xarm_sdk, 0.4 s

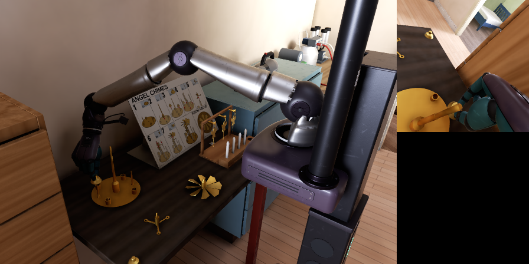R 586 336 102, 0 1 -100, -50 86 1, 1, tips 15 35 124, 16 56 125, 7 46 62, -10 43 56, -22 42 51. Base. Camera -196 796 740, 53 -69 -49, -79 -62 2
arm.set_servo_cartesian([585.9, 335.9, 101.6, 179.6, 0.1, -149.7])
arm.set_gripper_position(10)
arm.move_thumb(14.9, 34.8, 124.4)
arm.move_index(16.0, 56.2, 125.5)
arm.move_middle(6.6, 45.6, 62.3)
arm.move_ring(-10.0, 43.0, 55.6)
arm.move_little(-21.9, 41.7, 50.6)
base.move(0.0, 0.0, 0.0)

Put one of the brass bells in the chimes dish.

arm.set_servo_cartesian([587.0, 335.8, 92.9, 179.7, -0.6, -149.7])
arm.set_gripper_position(0)
arm.move_thumb(16.1, 46.2, 121.0)
arm.move_index(18.1, 45.5, 122.0)
arm.move_middle(6.6, 45.6, 62.1)
arm.move_ring(-10.1, 43.3, 55.5)
arm.move_little(-21.1, 40.9, 51.0)
base.move(-0.1, -0.1, 0.0)
